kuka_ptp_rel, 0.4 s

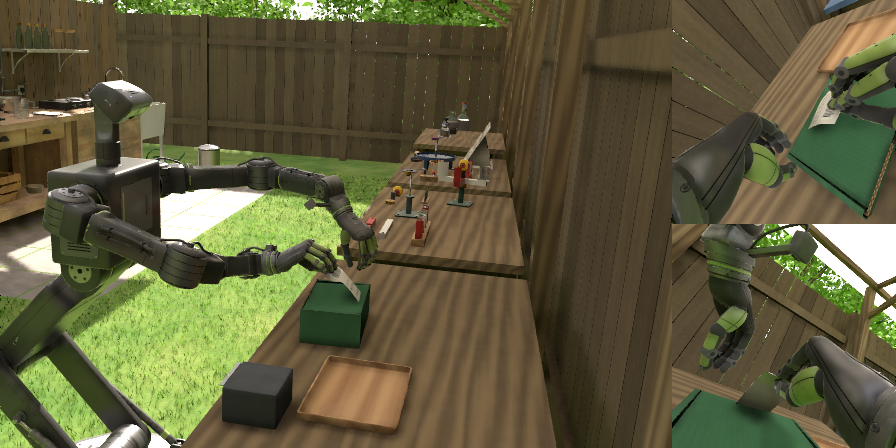R joints 75 10 -102 88 -29 -86 114, 625 44 968, 91 8 -41, 42 -11 90, 0, tips 15 38 123, 21 48 125, 4 52 124, -12 49 121, -27 48 109. L joints 93 32 -91 68 85 -51 9, 668 147 949, 6 -2 -100, -87 48 -6, 22, tips 15 -28 124, 21 -65 126, 4 -66 125, -12 -66 121, -27 -68 110. Torso joints 359. Base. Camera 962 -1571 1514, -19 95 -25, 98 21 5

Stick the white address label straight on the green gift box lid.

R: PTP_REL {A1 -2.30, A2 -0.46, A3 -2.38, A4 -0.44, A5 -2.18, A6 -2.01, A7 2.61}
R: GRIP(0.3)
R: SET_index({index_x -0.2, index_y 1.3, index_z 0.2})
R: SET_middle({middle_x -0.1, middle_y -1.2, middle_z -1.1})
L: PTP_REL {A1 -2.23, A2 -3.30, A3 2.32, A4 -4.92, A5 4.63, A6 0.17, A7 -10.73}
L: GRIP(21.8)
